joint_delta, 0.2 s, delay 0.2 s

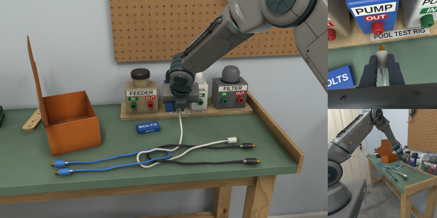R joints -44 44 8 88 -56 27 75, 557 479 889, 55 18 -82, 33 -94 1, 16. Torso joints 480. Camera -285 277 1333, 85 26 -46, 28 -96 -1

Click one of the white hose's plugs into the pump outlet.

R511518507485496486475484
